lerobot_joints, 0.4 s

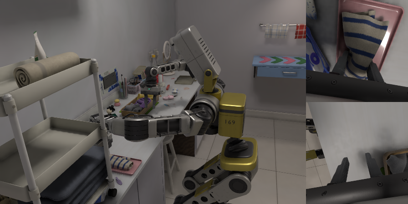R joints 112 48 -103 107 113 -78 -33, 424 -148 868, 1 25 -97, 100 -1 1, 40. L joints 112 55 -121 91 103 -77 28, 477 324 781, 0 0 -100, -7 -100 0, 41. Torso joints 234. Base. Camera -159 1219 1492, 35 -86 -37, -93 -36 -6
{"right_j1.pos": 112.4, "right_j2.pos": 47.9, "right_j3.pos": -102.5, "right_j4.pos": 106.7, "right_j5.pos": 112.8, "right_j6.pos": -77.7, "right_j7.pos": -33.2, "right_grip.pos": 37, "left_j1.pos": 112.4, "left_j2.pos": 54.5, "left_j3.pos": -121.5, "left_j4.pos": 91.1, "left_j5.pos": 102.8, "left_j6.pos": -77.0, "left_j7.pos": 27.5, "left_grip.pos": 37, "t1.pos": 234.5, "forward.pos": 0.0, "left.pos": 0.0, "turn_left.pos": 0.0}

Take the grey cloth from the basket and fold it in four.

{"right_j1.pos": 112.4, "right_j2.pos": 47.9, "right_j3.pos": -102.5, "right_j4.pos": 106.7, "right_j5.pos": 112.8, "right_j6.pos": -77.7, "right_j7.pos": -33.2, "right_grip.pos": 37, "left_j1.pos": 112.4, "left_j2.pos": 53.6, "left_j3.pos": -120.9, "left_j4.pos": 92.0, "left_j5.pos": 102.9, "left_j6.pos": -77.2, "left_j7.pos": 29.3, "left_grip.pos": 52, "t1.pos": 234.5, "forward.pos": -0.1, "left.pos": 0.0, "turn_left.pos": 0.0}
